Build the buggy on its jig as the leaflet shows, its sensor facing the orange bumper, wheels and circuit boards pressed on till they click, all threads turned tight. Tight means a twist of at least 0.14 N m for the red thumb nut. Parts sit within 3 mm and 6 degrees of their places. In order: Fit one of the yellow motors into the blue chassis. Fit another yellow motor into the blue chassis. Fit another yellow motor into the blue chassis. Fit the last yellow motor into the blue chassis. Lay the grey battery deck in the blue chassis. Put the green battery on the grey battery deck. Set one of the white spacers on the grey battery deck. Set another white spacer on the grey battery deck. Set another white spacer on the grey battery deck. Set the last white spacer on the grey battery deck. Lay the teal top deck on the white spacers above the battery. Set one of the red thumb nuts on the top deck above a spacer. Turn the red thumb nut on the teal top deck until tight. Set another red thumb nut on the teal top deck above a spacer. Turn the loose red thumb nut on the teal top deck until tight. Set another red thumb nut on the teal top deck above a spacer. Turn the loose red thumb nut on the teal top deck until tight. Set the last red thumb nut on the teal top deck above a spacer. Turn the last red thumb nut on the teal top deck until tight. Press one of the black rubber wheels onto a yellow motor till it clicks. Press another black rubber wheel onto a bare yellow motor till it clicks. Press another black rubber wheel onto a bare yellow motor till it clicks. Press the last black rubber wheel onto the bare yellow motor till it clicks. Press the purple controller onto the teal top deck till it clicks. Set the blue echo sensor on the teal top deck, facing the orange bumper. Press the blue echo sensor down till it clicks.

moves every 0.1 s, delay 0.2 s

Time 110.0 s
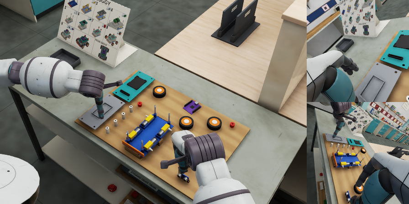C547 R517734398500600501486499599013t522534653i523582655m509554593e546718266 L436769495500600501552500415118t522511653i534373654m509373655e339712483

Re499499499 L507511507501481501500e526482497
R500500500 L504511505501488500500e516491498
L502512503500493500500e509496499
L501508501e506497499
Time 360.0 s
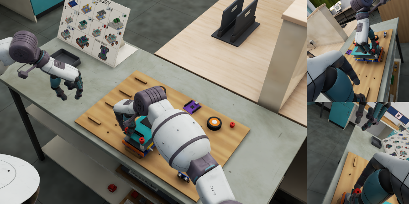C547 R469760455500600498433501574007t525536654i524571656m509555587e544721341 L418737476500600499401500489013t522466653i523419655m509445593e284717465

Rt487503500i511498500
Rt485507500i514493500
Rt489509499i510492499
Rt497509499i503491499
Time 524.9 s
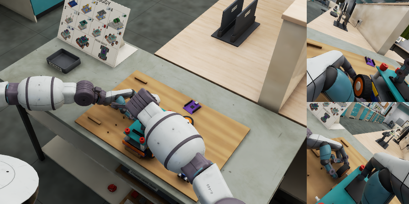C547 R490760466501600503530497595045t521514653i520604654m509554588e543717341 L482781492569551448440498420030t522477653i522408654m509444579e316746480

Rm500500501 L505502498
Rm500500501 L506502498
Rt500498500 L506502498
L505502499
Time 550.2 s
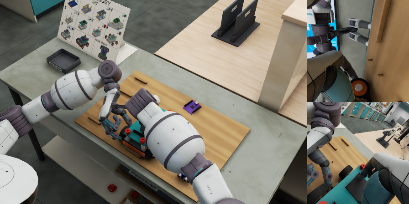C547 R490760464501600501530498595047t521512653i521603654m509554593e544717340 L466777465564557449562502579033t523478653i521405654m509444578e353777476

Ri503504501 L509503496
L509503496
hold
hold
L508503497
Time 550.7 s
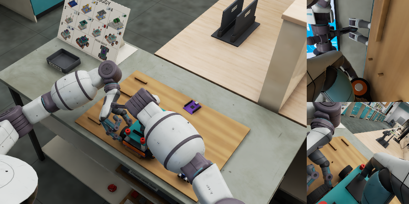C547 R490760464501600501531498595047t521512653i521603655m509554593e544717340 L467777464564557448562501579033t524478653i522405654m509444578e354777476

L506503499
L504503500
L502503502
L500503503
L499503504t501465491
L498502505
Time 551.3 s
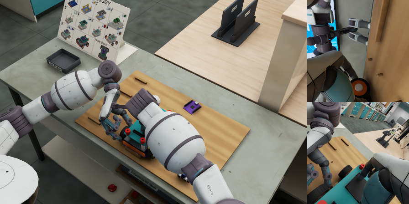C547 R490760464501600502530498595047t521512653i522604655m509554593e544717340 L467777465564556448562501578033t523478653i521405654m509444578e353777476

Ri501503501 L497502505
hold
Ri500503500
hold
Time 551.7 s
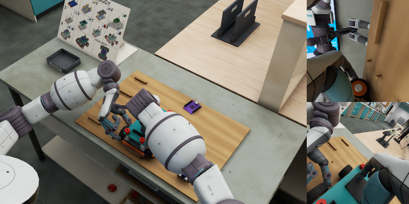C547 R490760464501600502530498595047t521512653i522605655m509554593e544717340 L466778465565556448562501579033t522478653i521405654m509444578e353778476

Ri499503500 Lt504465491
hold
Ri499502501
Ri500502501
L501502502
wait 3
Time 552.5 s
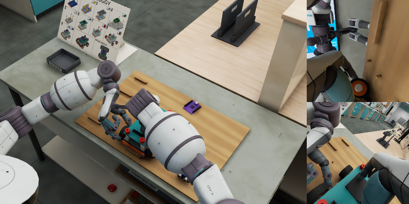C547 R490760464501600502530498595047t521512653i521604655m509554593e544717340 L466778465564556448562501579033t522478653i521405654m509444578e353778476

Ri501502500
L501502502
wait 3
Lt503478496i503522496
L499501503t500496500i500504500
L498501504t500501500i500499500
hold
Lt500500499i500499500
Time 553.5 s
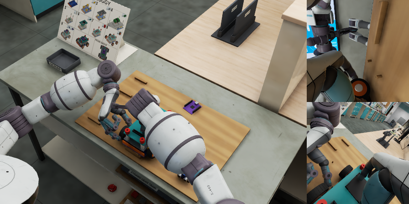C547 R490760464501600502530498595047t521512653i521604654m509554593e544717340 L466778465564556448562501578035t523480654i521404655m509444578e353778476

hold
Lt500503500i500496500
Ri501501500 Lt500508500i501492500m500501506
Lt499510500i500491500m500501507
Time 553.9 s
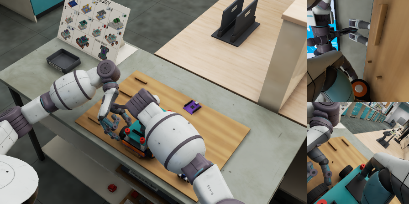C547 R490760464501600502530498595047t521512653i521604654m509554593e544717340 L465777466564556448562501578038t522481653i521402655m509444578e352778476

Ri501501501 Lt499506500i500495500m499500507
Li500500499m499500508
R501517500 Lt500499500i500502500m500500507
Ri501501501 Lm500501506
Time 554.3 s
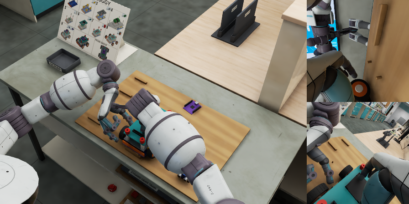C547 R490760464501600502530498595047t521512653i521604654m509554593e544717340 L465777466564556448562501578050t522490653i521394655m509445586e352778476

Lm500500503
Ri501500501
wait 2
R502513500 L496499506
R502508501i501500500 L491494510
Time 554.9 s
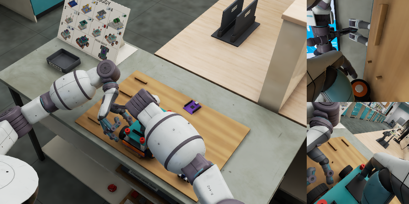C547 R490760464501600502530498595047t521512653i521604655m509554593e544717340 L465777466564556448562501578048t522489653i521396655m508445593e352778476

R501499501 L488483512
R501488502495499501500 L490476509500499501500
R504477504497497500500 L492476505499496502500e492487505
R509471508499494499500t500502500 L492481501498493504500
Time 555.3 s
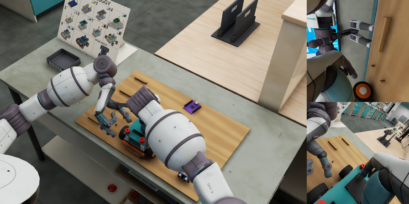C547 R490759465500600499530501595047t521512653i522604655m509554593e543717341 L461773469565556448562502579048t522489653i521396655m508445593e350776477

R518480517501488497500t500503500i499499499e498493502 L489485499496486507500
R528493526502482495500t500512500i500490500m500500498e498500505 L486488499494481510500
R539505534502476493500t500501500i499499500m500500501e498511510 L483487501493476511500
R544512539503472491500i500501500m500500501e497518515 L482486501493474512500
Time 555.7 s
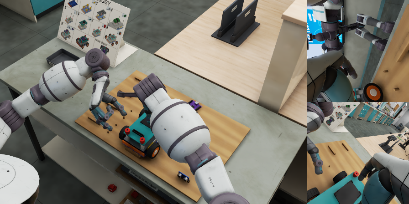C547 R496750470503600499517501598044t521514653i522603655m509554593e542713342 L457765470567560456549509587048t522489653i521396655m508445593e345772478

R546515541503471491500e495521518 L481485500492474513500
R545515540504471492500i500501500e492520524 L482485499492474512500
R545515538504472492500 L482485500493474512500
R544517537504473491500 L483485500493475512500
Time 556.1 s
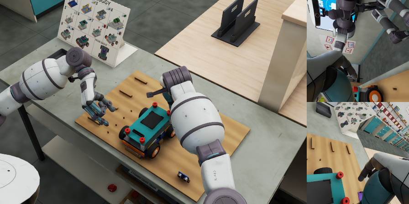C547 R514754486515599504477499597043t521515653i522602655m509554593e541719348 L450759471567569475511524596048t522489653i521396655m508445593e327768478

R539520534503475492500 L483484500492475511500
R534525530503478493500 L483485500492474512500e460475492
R524530521502484494500 L482484500492473513500
R514533511501491496500e491515513 L483483500493473513500
